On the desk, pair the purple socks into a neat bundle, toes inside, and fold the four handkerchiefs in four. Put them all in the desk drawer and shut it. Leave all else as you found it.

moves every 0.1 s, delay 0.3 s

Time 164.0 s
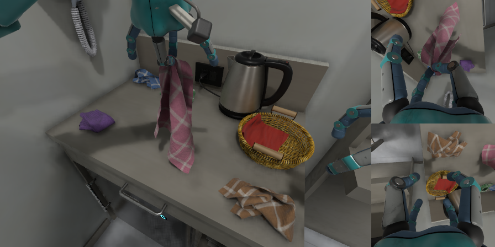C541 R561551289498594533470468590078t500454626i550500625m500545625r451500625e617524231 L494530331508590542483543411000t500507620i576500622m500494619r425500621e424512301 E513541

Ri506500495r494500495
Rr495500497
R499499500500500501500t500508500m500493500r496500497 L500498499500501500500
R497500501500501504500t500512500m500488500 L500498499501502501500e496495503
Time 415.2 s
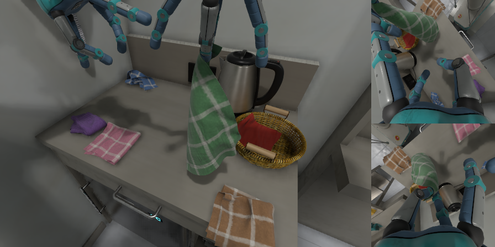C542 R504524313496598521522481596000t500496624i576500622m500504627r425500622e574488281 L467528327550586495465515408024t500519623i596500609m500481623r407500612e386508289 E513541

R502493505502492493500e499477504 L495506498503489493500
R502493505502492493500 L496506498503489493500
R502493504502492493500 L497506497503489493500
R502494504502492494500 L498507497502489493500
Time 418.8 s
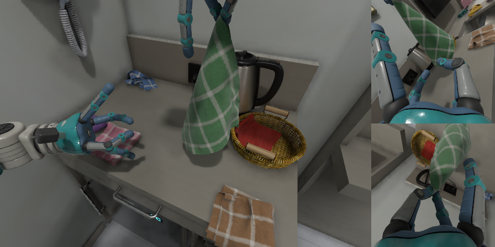C542 R511516328539586532437500578000t500496624i576500622m500504627r425500622e558463284 L467564319597501524524501403024t500519623i596500609m500481623r407500612e400546237 E513541

hold
hold
hold
hold
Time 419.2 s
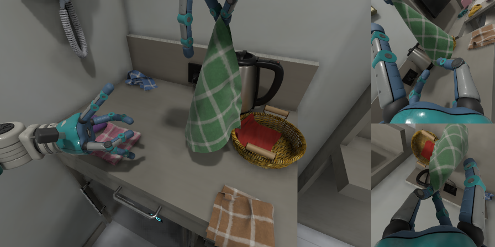C542 R511516328539586532437500578000t500496624i576500622m500504627r425500622e558463284 L467564319597501524524501403024t500519623i596500609m500481623r407500612e400546237 E513541

hold
hold
hold
hold
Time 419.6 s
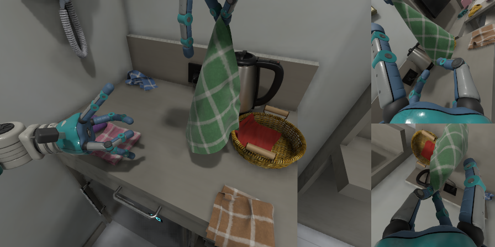C542 R511516328539586532437500578000t500496624i576500622m500504627r425500622e558463284 L467564319597501524524501403024t500519623i596500609m500481623r407500612e400546237 E513541

hold
hold
hold
hold
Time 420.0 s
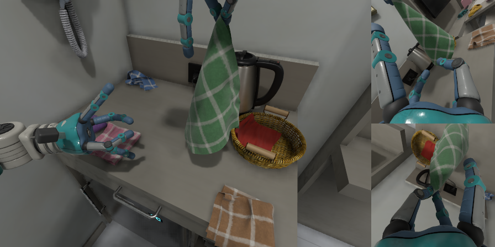C542 R511516328539586532437500578000t500496624i576500622m500504627r425500622e558463284 L467564319597501524524501403024t500519623i596500609m500481623r407500612e400546237 E513541

hold
hold
hold
hold
hold
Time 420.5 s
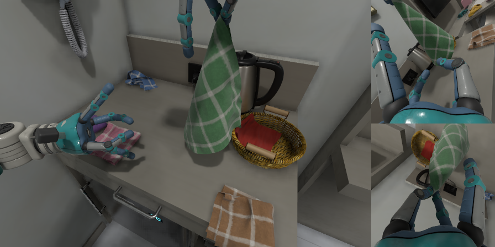C542 R511516328539586532437500578000t500496624i576500622m500504627r425500622e558463284 L467564319597501524524501403024t500519623i596500609m500481623r407500612e400546237 E513541

hold
hold
hold
hold
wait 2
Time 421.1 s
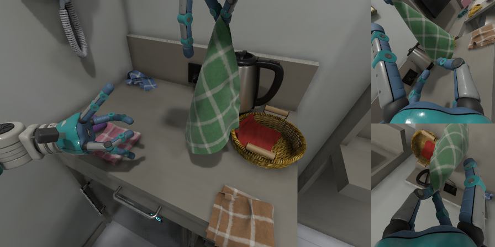C542 R511516328539586532437500578000t500496624i576500622m500504627r425500622e558463284 L467564319597501524524501403024t500519623i596500609m500481623r407500612e400546237 E513541

hold
hold
hold
R500498499500497500500
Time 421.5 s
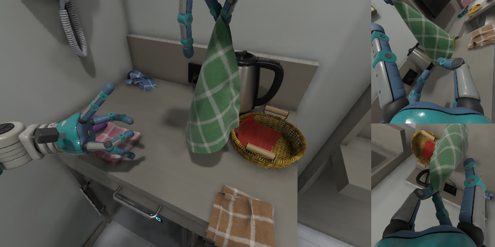C542 R511516328539586532437500578000t500496624i576500622m500504627r425500622e558463284 L467564319597501524524501403024t500519623i596500609m500481623r407500612e400546237 E513541

R500498498500493500500
R500499498500490500500
R500499499501487500500
R499499499501485500500e511494500
R499499498500484500500
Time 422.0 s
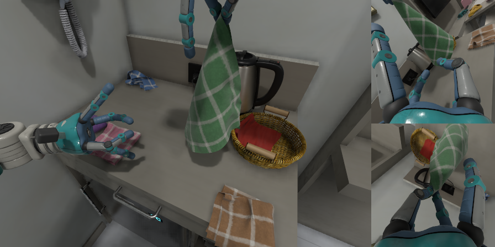C542 R511516328537586534432500573000t500496624i576500622m500504627r425500622e559462284 L467564319597501524524501403024t500519623i596500609m500481623r407500612e400546237 E513541

R499498498500483500500
R499498498500483500500
R500499498500483500500
R499499498500483500500
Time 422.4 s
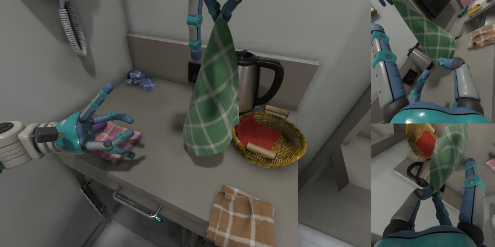C542 R510516327528586542417500555000t500496624i576500622m500504627r425500622e564460284 L467563319597501524524501403024t500519623i596500609m500481623r407500612e400546237 E513541

R499499498500484500500
R499498499500484499500
R499498499500483499500
R500499499500483500500
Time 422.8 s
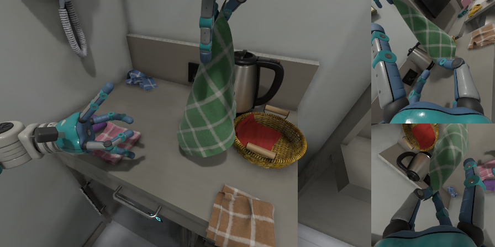C542 R510516327516586548405500532000t500496624i576500622m500504627r425500622e571460284 L467564319597501524524501403024t500519623i596500609m500481623r407500612e400546237 E513541

R500499498500483501500
R499499498500483500500
R499499499500484500500
R499499499500484500500
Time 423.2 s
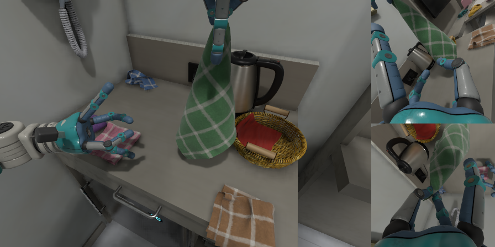C542 R509516327503586551400500506000t500496624i576500622m500504627r425500622e577460283 L467564319597501524524501403024t500519623i596500609m500481623r407500612e400546237 E513541

R500498498500483500500
R500499498500483500500
R499499499500483500500
R499498499500483500500
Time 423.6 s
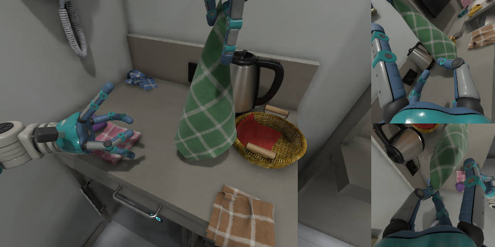C542 R509516326490586550402500481000t500496624i576500622m500504627r425500622e583460282 L467564319597501524524501403024t500519623i596500609m500481623r407500612e400546237 E513541

R499498499500484500500e508497497
R500499498500484500500
R500499498500483499500
R499499499500483499500
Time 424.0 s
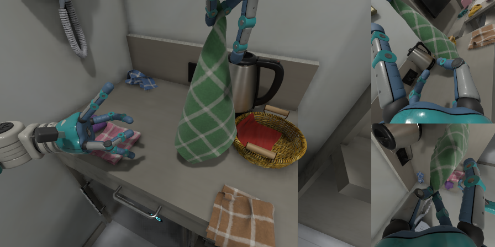C542 R508516326478586546410500456000t500496624i576500622m500504627r425500622e589461280 L467564319597501524524501403024t500519623i596500609m500481623r407500612e400546237 E513541

R499499500500483500500
R499499499500483500500
R499498499500483500500
R499498499500483500500
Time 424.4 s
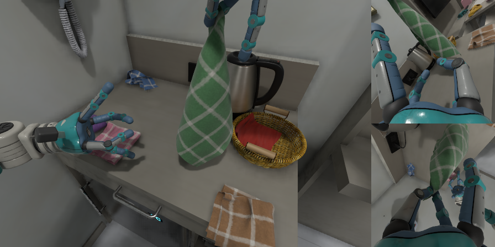C542 R507516326468586539424501435000t500496624i576500622m500504627r425500622e592461279 L467564319597501524524501403024t500519623i596500609m500481623r407500612e400546237 E513541

R500499499500483500500
R499499498500483500500
R499499499500483500500
R499499499500483500500
